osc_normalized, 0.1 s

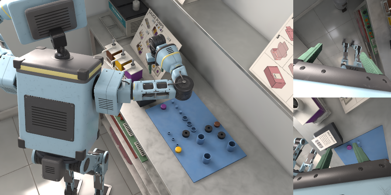R 398 -396 221, 0 0 -100, 43 -90 0, 60. L 358 243 407, 0 0 -100, 0 -100 0, 110. Base. Camera -948 -633 1578, 64 14 -76, 22 -97 1

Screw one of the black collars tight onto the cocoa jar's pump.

[-0.071, -0.133, -0.042, 0.002, 0.000, 0.110, -0.09, 0.000, 0.000, 0.000, 0.000, 0.000, 0.000, -1.00, 0.000, 0.000, 0.000]
